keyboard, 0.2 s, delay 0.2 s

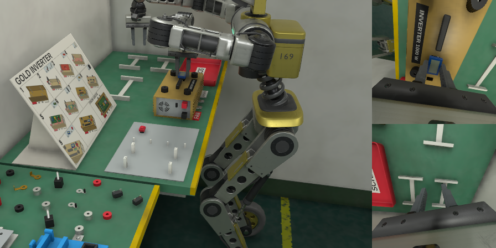R -191 575 1801, 0 100 0, -99 0 -15, 37. L 6 609 1533, 0 100 0, -98 0 17, 29. Base. Camera 710, 2 48 88, 100 -3 0

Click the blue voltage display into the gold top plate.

L> f5 x29
